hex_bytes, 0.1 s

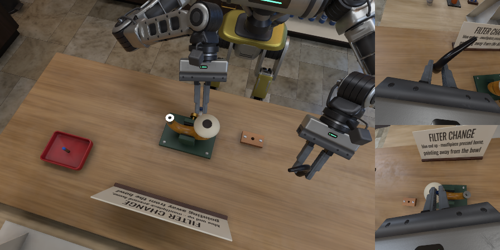R 38 499 274, -2 74 -68, -100 0 3, 8. L 277 521 120, -36 68 -64, -87 0 49, 22. Camera 679, 1 91 41, 100 -1 0

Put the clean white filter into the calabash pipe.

7DD91881A7947FE852EFB800800800800800800FEF
